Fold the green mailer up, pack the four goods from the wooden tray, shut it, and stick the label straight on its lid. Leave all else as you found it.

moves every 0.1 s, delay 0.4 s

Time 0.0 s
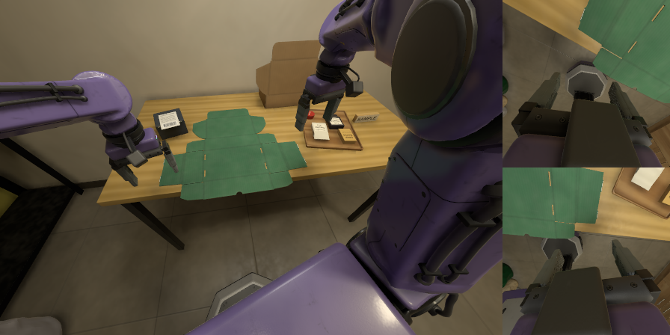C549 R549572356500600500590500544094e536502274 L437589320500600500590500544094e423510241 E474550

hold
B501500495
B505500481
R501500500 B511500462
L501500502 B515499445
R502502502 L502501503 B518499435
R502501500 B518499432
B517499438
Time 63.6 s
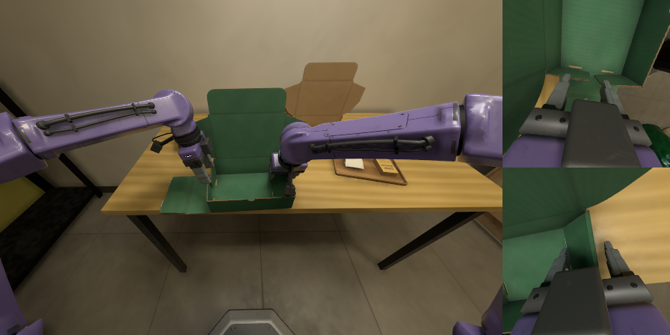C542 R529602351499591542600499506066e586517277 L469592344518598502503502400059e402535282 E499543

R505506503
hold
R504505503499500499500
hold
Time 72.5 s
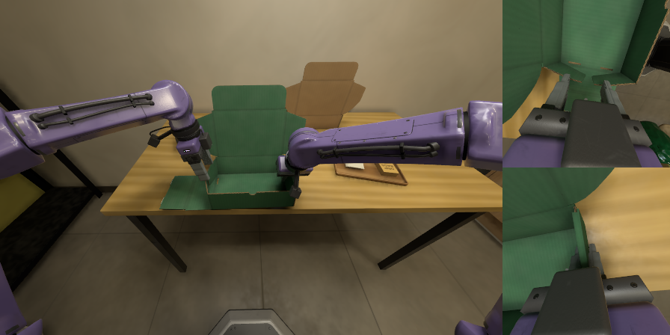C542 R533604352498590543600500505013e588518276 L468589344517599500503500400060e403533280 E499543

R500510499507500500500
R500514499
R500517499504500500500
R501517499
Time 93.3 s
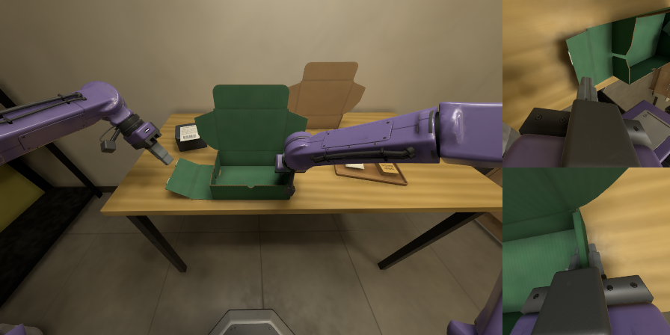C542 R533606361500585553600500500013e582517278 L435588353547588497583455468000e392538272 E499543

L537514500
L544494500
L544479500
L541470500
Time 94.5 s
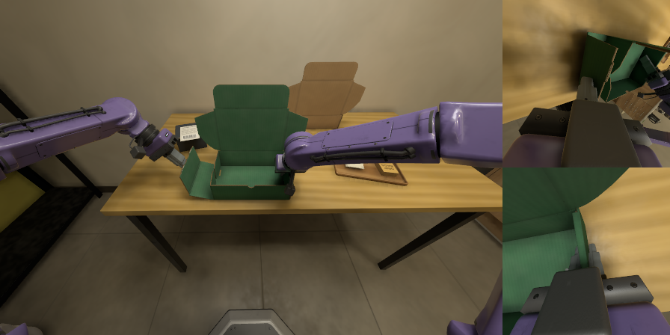C542 R533606361500585553600499500013e582517278 L452591353557582500582443500000e395536274 E499543

hold
hold
hold
L498512499500500496500
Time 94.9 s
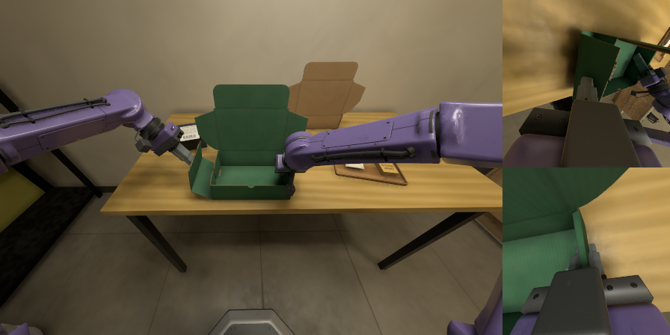C542 R533606361500585553600499500013e582517278 L455588353557582500582443500000e396535275 E499543

L495524498500500492500
L495533498500500490500e480526499
L497534498500500490500e482526500
L504525499500500493500
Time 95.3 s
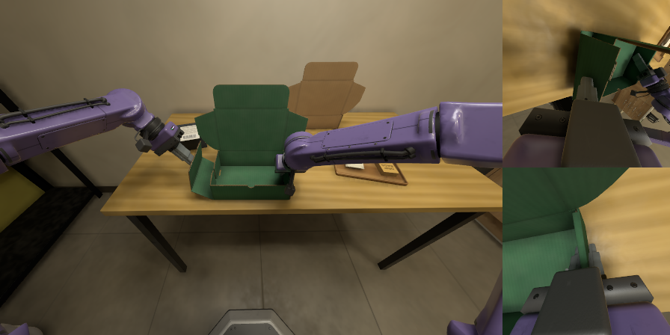C542 R533606361500585553600499500013e582517278 L456588353557582500582443500000e396534275 E499543

L510514499
L516504500500500501500
L520498500500500505500
L524495500500500509500
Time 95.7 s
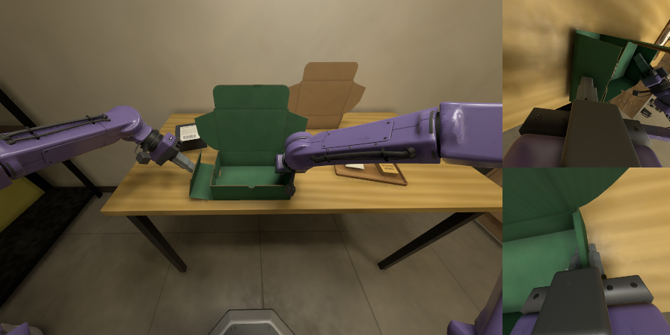C542 R533606361500585553600499501013e583517278 L454596353565576500576435500000e391540274 E499543

L525494500500500511500
L526494500500500513500
L524494500500500513500
L520495500499500511500
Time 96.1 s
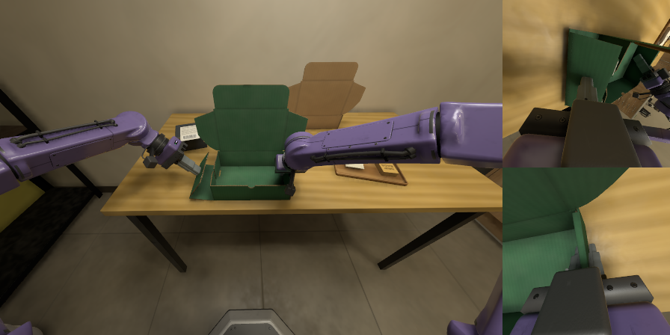C542 R533606361500585553600499501013e583517278 L460598353563577500577437500000e393540276 E499543

L517494500499500509500
L512488500499500507500
L509482500500501507500
L508477501500501507500
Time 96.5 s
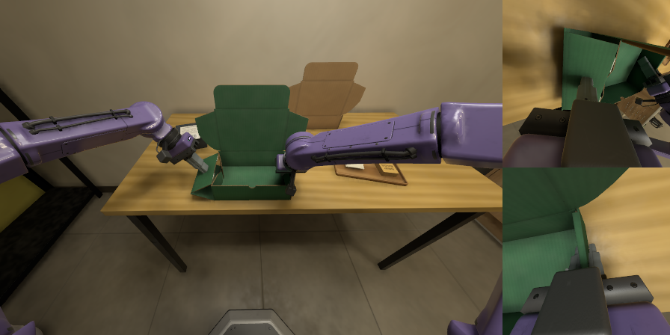C542 R534606361500585553600499501013e583517279 L465596353553585501585447500000e399535278 E499543

L508477501500501507500
R499502501 L506483500500500505500
hold
hold
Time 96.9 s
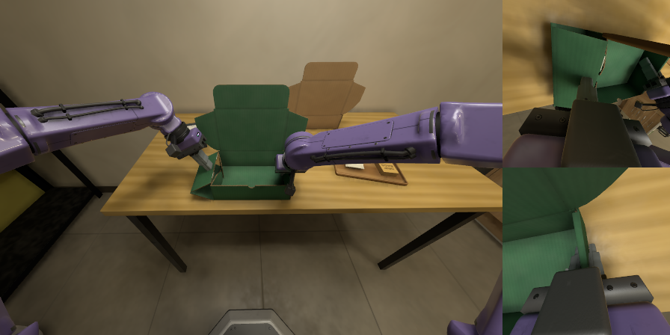C542 R533606361500585553600500500013e582517278 L469591352544590500590456500000e406529279 E499543

hold
hold
hold
hold
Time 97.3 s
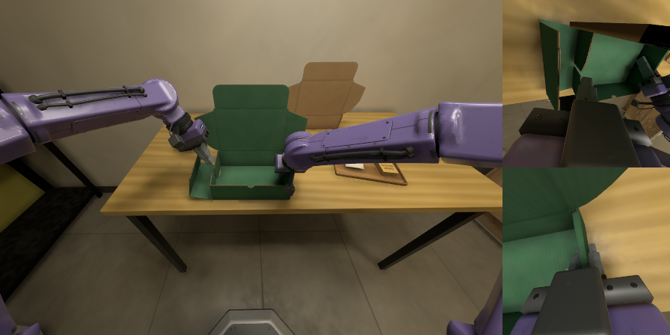C542 R533606361500585553600500500013e582517279 L470587352541591500591459500000e409526279 E499543

L501500501
L492492501500500504540
L475477502500500512540
L456468502500500515540
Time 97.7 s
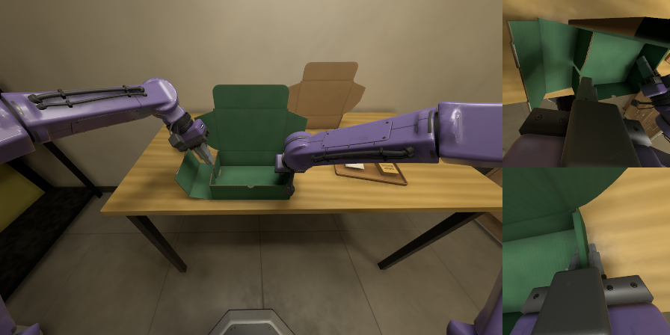C542 R533606361500585553600500500013e582517279 L470586352541591500591459500000e410526278 E499543

L441469502500500514524e495492487
L433479501e482501487
L427488501
R500501500500500501500 L432503501500500498500
R501499500500500503500 L445522500500500494500
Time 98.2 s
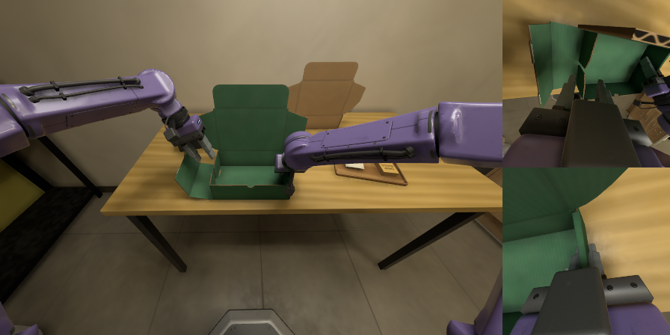C542 R533606361500585553600500500013e582517278 L465582353533594500594467500040e411523277 E499543

R501499500500500505500 L462543500500500490500
R502498501500500506500 L479559500499501488500
R502498501500500508500 L493565500500500489500e473532504
R502498501500500508500 L505564499
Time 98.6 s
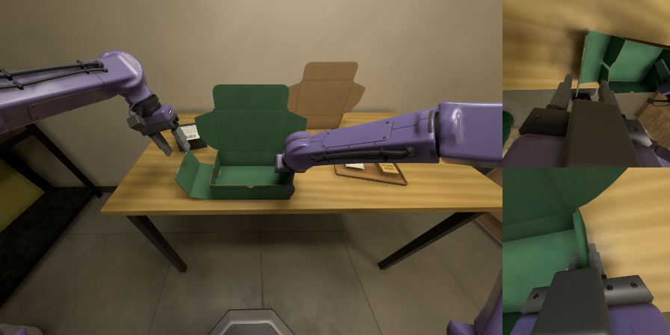C542 R533606361500585553600500500013e582517278 L444576353527596500596473500052e405524273 E499543

R501499500501500508500 L516552499500500496500
L526535499
L531518499
R500499500500500501500 L532507500
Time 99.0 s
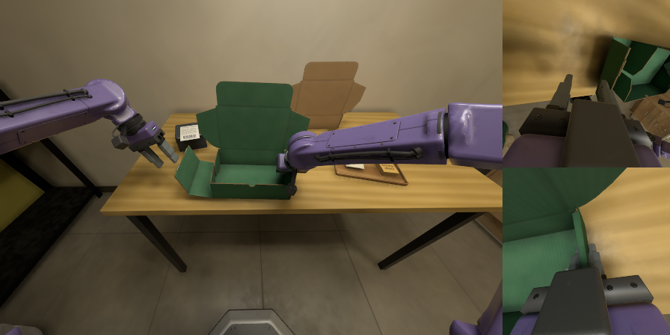C542 R533606361496585553600505500013e586518278 L435591353538593500593462500052e395532272 E499543

R500499500500500499500 L528502500
R499499500500500497500 L522500500
R499500500500500495500 L517500500
R498500500500500494500 L514499500
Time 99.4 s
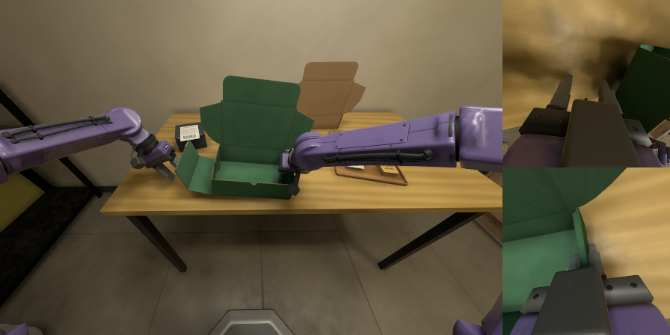C542 R534606361490584554599511500013e589519277 L441605353541591499591459500052e394537274 E499543

R497499500500500495500 L513499499
R497499500500500495500 L514498499500500499500
R497499500500500496500 L516497499500500497500
L518494500500500494500
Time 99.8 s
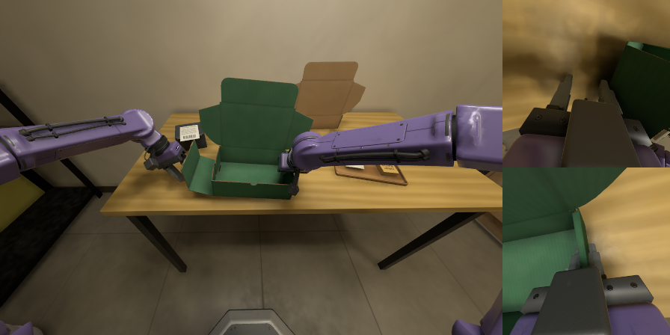C542 R534606361493584553600508500013e587518277 L448605353541591499591459500051e397535276 E499543

R498500500500500499500 L520492500500500491500
R499502499 L522491500500500489500
L518492500500500490500
R499502499 L512495500
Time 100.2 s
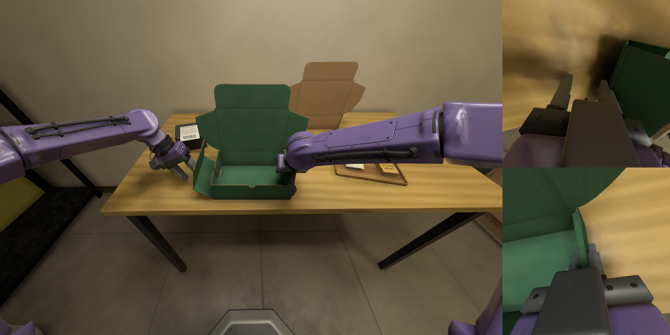C542 R534606361499585553600501500013e583517278 L452605353542591500591458500051e398535277 E499543

L506497500
hold
hold
hold
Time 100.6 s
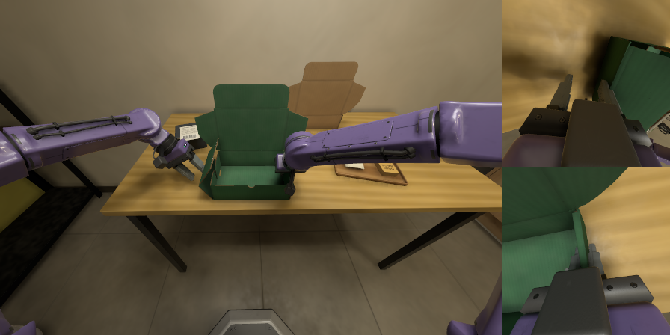C542 R533606361500585553600500500013e582517278 L458602353550586500586450500051e398536278 E499543

L508497501500500495500
L513493503500500490500
L514489503500500487500e491514502
L511485502500500486500
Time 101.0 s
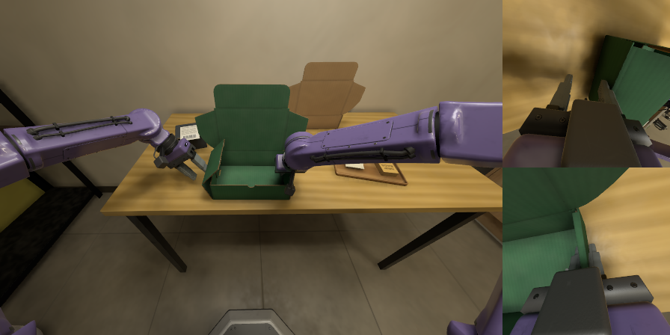C542 R533606361500585553600500500013e582517278 L460602353553585500585447500051e398536278 E499543

L512483501500500488500
L517484500500500490500
L526485500500500496500
L534487501501500501500
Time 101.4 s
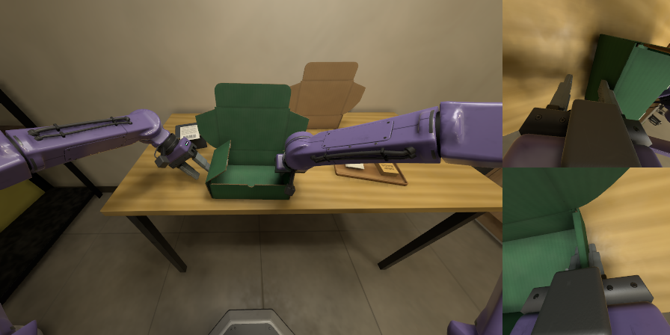C542 R533606361499585553600501500013e582517278 L462600353558581500581442500051e397538279 E499543

L535493503505497512500
L532501506510494522500
L528509508515492530500
R501500500500500500500 L501500501500500500500
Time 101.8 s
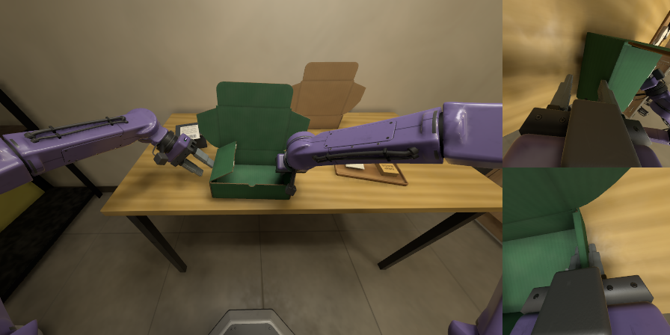C542 R534606361497585553600503500013e585518278 L467595354566575500575434500049e396539279 E499543

hold
R495500501 L498498498
L499501499497502493497
hold
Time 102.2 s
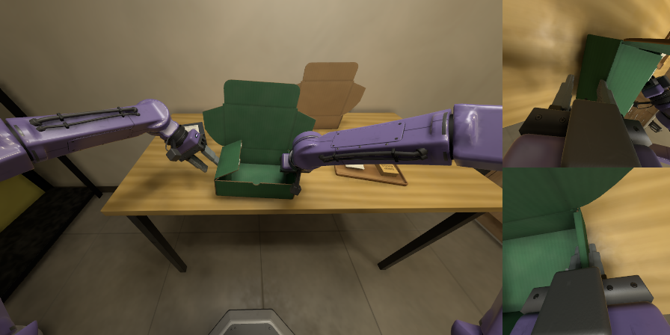C542 R538606362499585553600502499013e586518278 L470595356547587510588452500046e405529278 E499543

hold
hold
hold
hold
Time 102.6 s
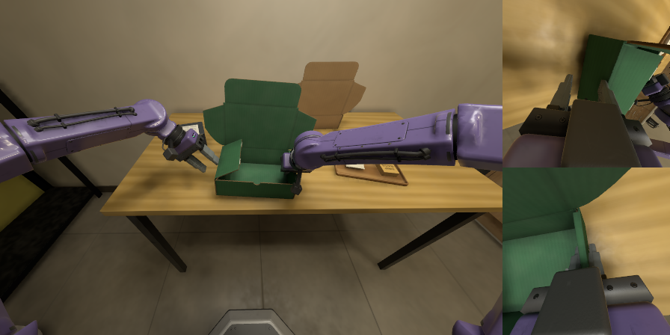C542 R537606361496585553600505499013e588518277 L469594355558581504581442500051e401534278 E499543

hold
hold
hold
hold
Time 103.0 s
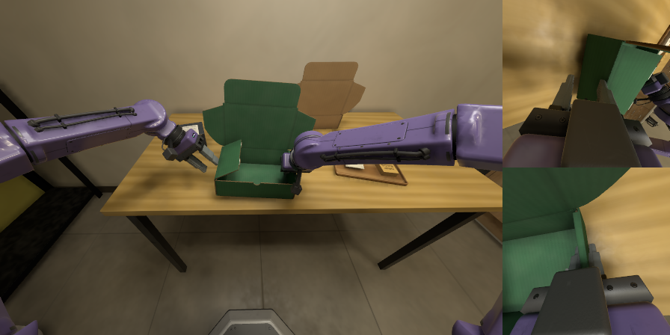C542 R537606361496585553600505500013e587518277 L469594355558581503581442500046e400535279 E499543

hold
hold
R498501500501500498500 L492505499498501497500
R498501500501500497500 L482509497497503494500
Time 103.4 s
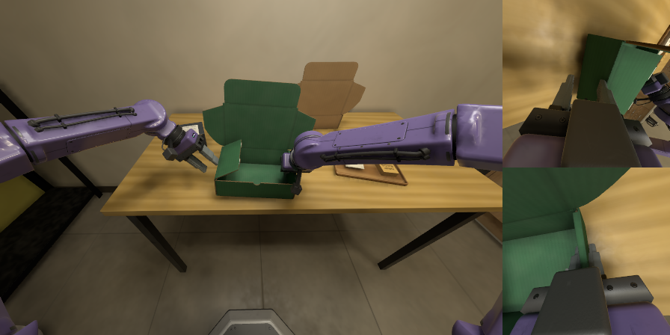C542 R537606361496585553600505500013e587518277 L469594355558581503581442500046e400535279 E499543

R498501500502500496500 L472511497497503491500
L468510498498502489500
R499501500503500498500 L475502499499501488500
L485495500499500487500
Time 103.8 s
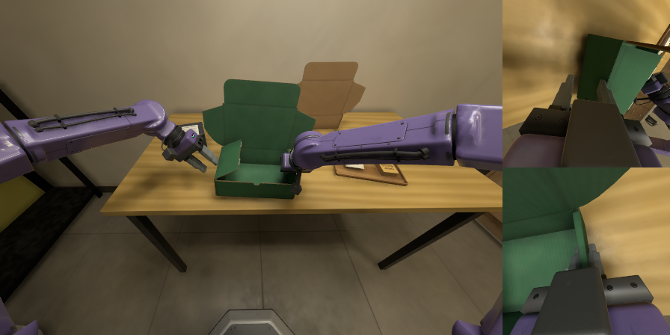C542 R536606361496585553600505500013e587518277 L468594355559580502581441500047e400535279 E499543

L500490500499500489500
L510490500500500491500
L513493500
hold
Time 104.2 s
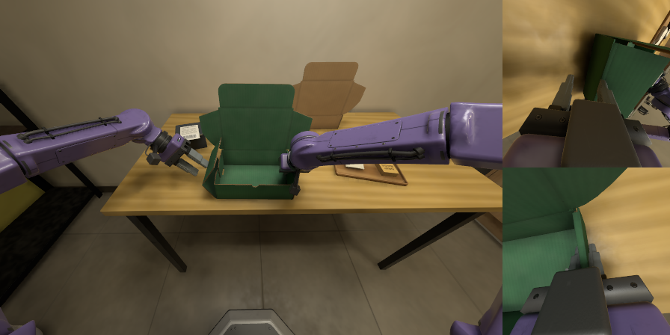C542 R536606361499585553600501500013e585517277 L460596354568573499573432499047e394541277 E499543

hold
hold
hold
L510500498500500498505
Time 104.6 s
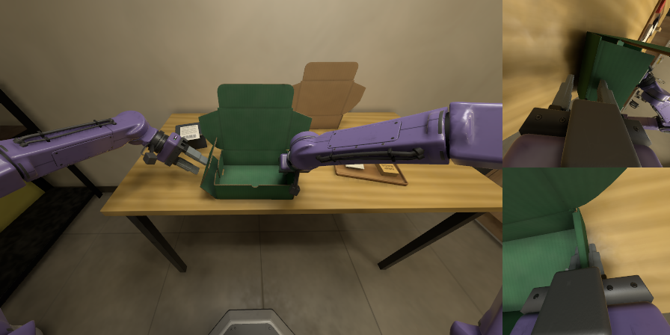C542 R536606361499584553600501500013e584517277 L462594354575567499567425500047e391544277 E499543

L519501497500499497500e500504503
L528500496500499498500
L530499497500500502500
L530496498500500507500
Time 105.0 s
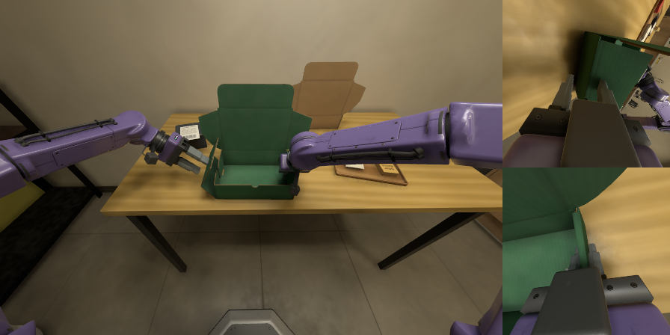C542 R536606361499584554600501500013e584517277 L462593354575566499566425500049e392543277 E499543

L528496500500500512500
L526497502502498517500
L522500504505496522500
L518504506508494526500
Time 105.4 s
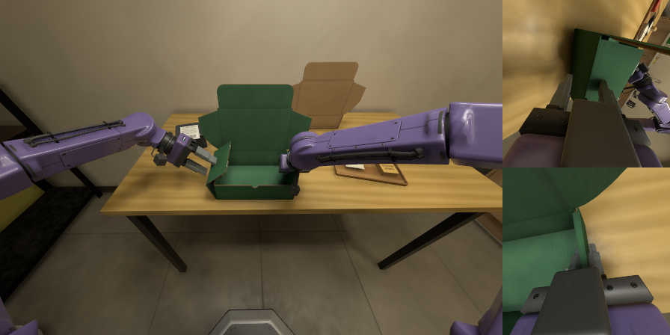C542 R536606361499585553600500501013e584517277 L470593353576565500565424500052e393544278 E499543

L512507507510493527500
L507506507509494520500
hold
hold
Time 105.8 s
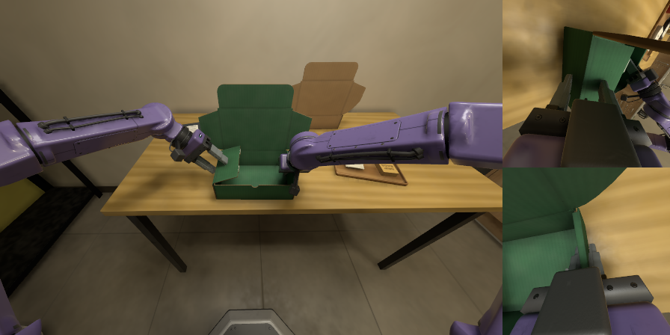C542 R536606361500585553600500500013e584517277 L478593354563578503578437500052e401536280 E499543

hold
L501501501500500500500
hold
hold
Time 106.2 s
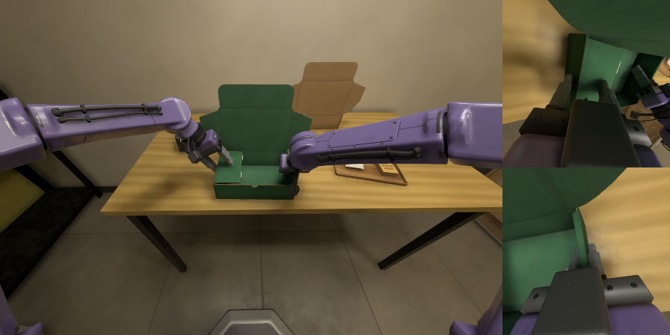C542 R536606361500585553600500499013e584517277 L480594355545589513589455500052e411526280 E499543

hold
L502506504505499509500
L502511508509498518500
L502516510514497526500
L502519511516497528500
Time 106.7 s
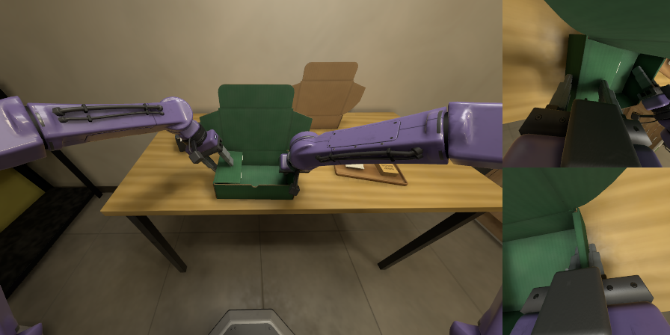C542 R536606361500585553600500499013e584517277 L480594355544589513590456500052e412525279 E499543

L500521511516497526500e556479493
L496523510515498523500
L490524509512499516500
L485523507509499510500
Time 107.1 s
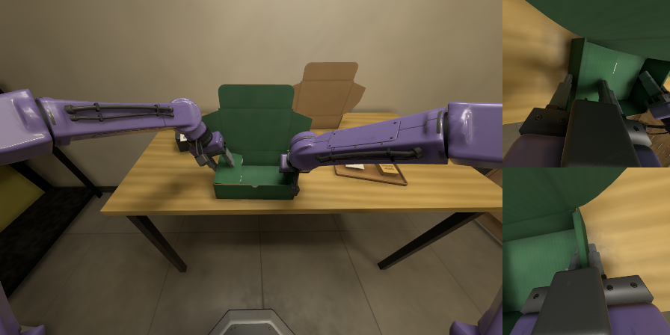C542 R536606361500585553600500499013e584517277 L480596357531593520595469499052e419521279 E499543

L486517504506500505500
L491511502
hold
hold
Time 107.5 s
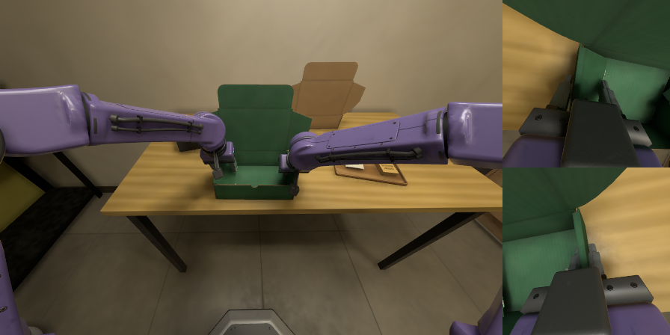C542 R536606361500585553600500499013e583517277 L480602360506593535600494498052e435515276 E499543

hold
hold
L497501501500499501460
L495501501501498502460
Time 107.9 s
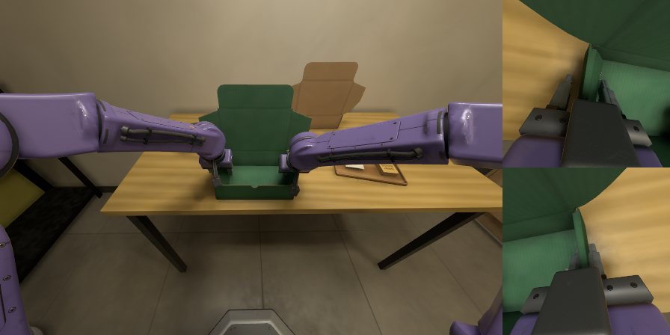C542 R536606361500585553600501500013e584517277 L477607361502592540600498498052e438515276 E499543

L493501502501498503461
L493502501
L497501501
L497499501
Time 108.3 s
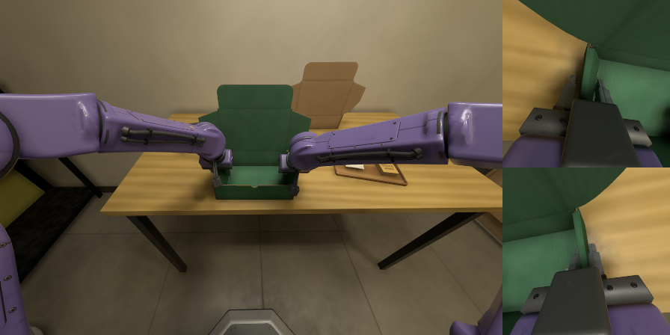C542 R536606361500584554600501500013e584517277 L477607361503591540600498498030e438515276 E499543

L497498501
L497498501
hold
hold
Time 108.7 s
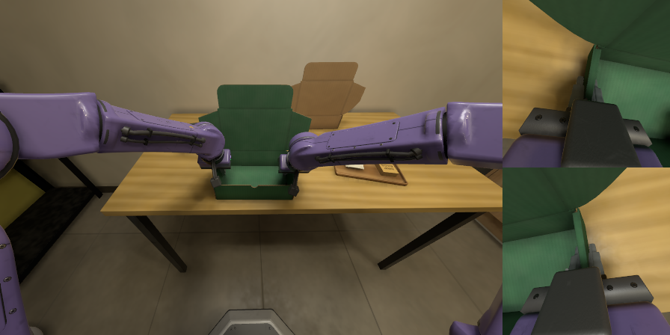C542 R536606361500584554600500500013e583517277 L475606361500591541600500499013e439514275 E499543

hold
L499501501502500500509
L500501501506500499500
L500502502510500500509
L501503502513500500509
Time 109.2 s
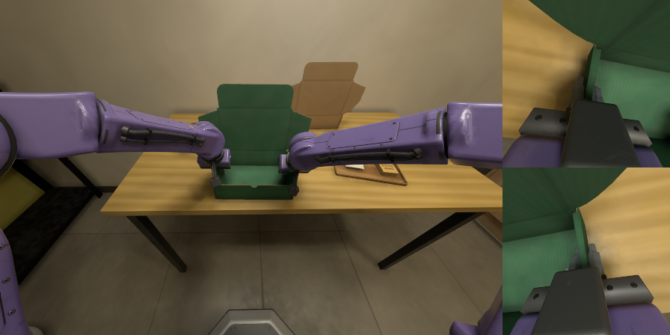C542 R536606361499584554600501500013e583517277 L475606361499591541600501499013e439514275 E499543

L501507501512500500509
L501511500509500500509
L501514499
R501501503 L500517499
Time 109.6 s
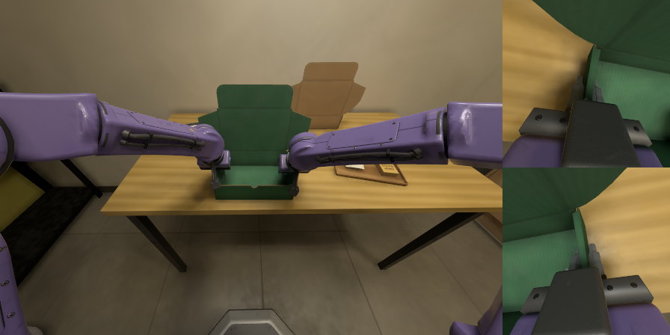C542 R536606361500584554600500500013e584517277 L475606361500589546600500500014e440513274 E499543

L500518500503500500509
L500518500
L500518501
hold
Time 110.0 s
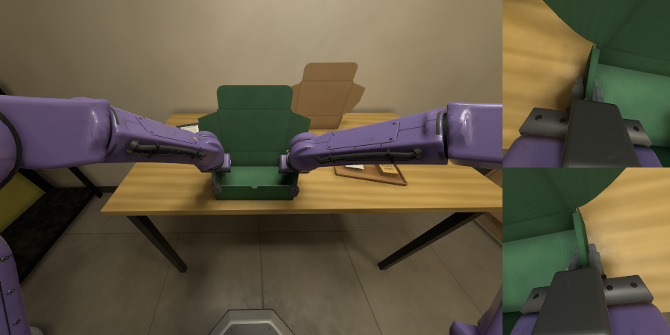C542 R536606361499584554600501500013e584517278 L475607362500585552600500500014e446511271 E499543

hold
L500516501
L501511501
L501506501
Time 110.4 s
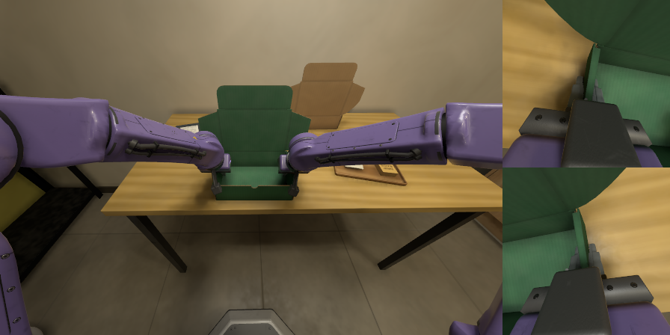C542 R536606361499584554600501500013e583517278 L475607362500586551600500500014e444512272 E499543

L501501501
L501498501
L501498501
hold
hold
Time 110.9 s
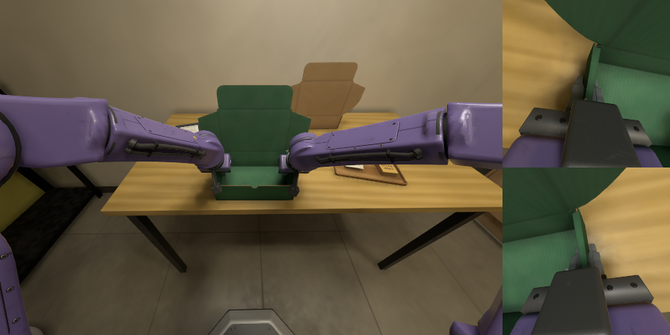C542 R536606361499584554600501500013e583517278 L475607361500586551600500500014e444512272 E499543

hold
hold
R500500500500500500500 L500500500500500500500
hold
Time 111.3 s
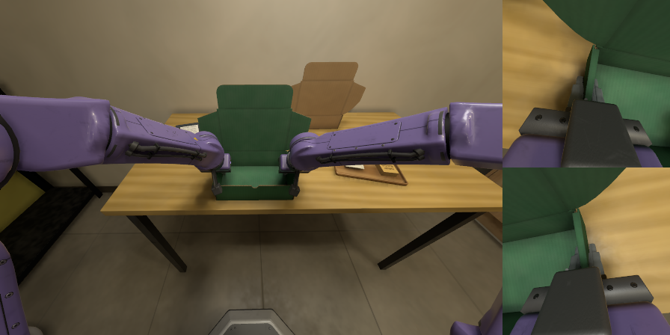C542 R536606361499584554600501501013e584517277 L475606361500584554600500500014e447511270 E499543

hold
hold
R500500500500500500519 L500501501500500500518
L500501501
hold
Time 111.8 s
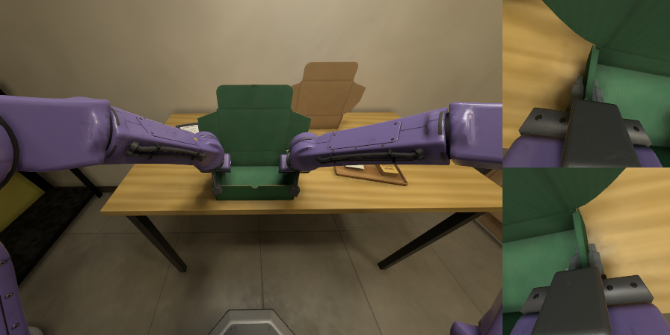C542 R536606361499584554600501501013e584517277 L475606361500585553600500500014e447511269 E499543

hold
R501493495498501500500 L500492495499500500500
R501473483493501500500 L501470480493500500500
R505453469488501500500e526494475 L497448464488500500500
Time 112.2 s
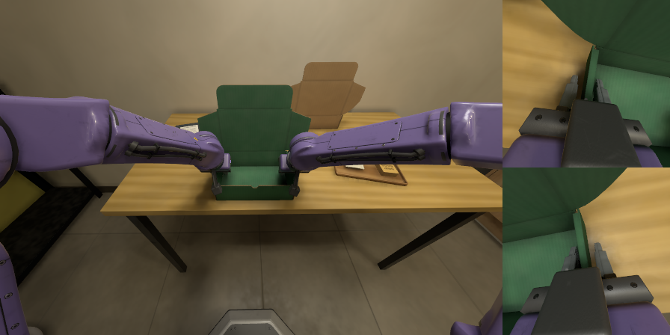C542 R536606361499584554600501501032e584516277 L475606361500585553600500501032e447511270 E499543

R512439459484500500500e535495468 L489433452483501498500
R527442459484501501500e539499466 L474433449482502496500
R550459469486504501500e543505467 L454444455483504493500e420504465
R569476480489508501500e554519472 L436455460484506491500e405521470
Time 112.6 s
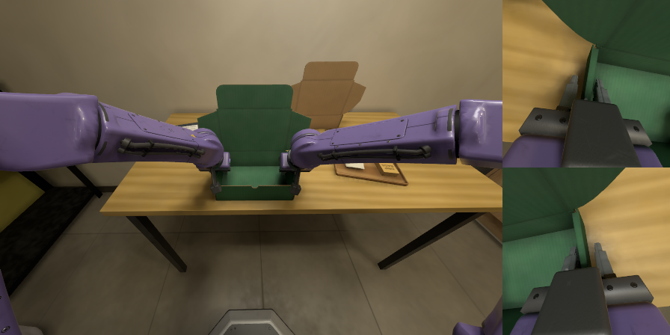C542 R536602358500586551600500500032e585516275 L475602358499586551600500501032e445510268 E499543

R582489486491510501500e564537479 L425463464485507490500e394540475
R588494489492511501500e569553483 L419467465486508489500e395557479
R591496490493512501500e566563485 L417468466487508489500e406568481
R592499491493512501500e559568486 L425472470489507491500e427565485
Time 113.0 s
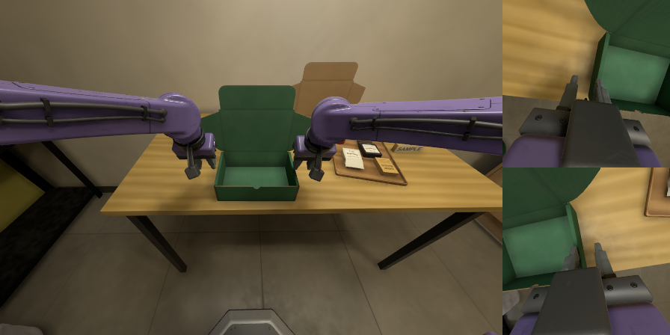C542 R545586347500593538600501498032e596515266 L466583345504593535600496499032e426506257 E499543

R592504492493512500500e549568486 L447481479492505494500e455546491
R592510492493512500500e539565486 L470491488
R593517492493512500500e529556484 L488497496
R593522491493512500500e522549483
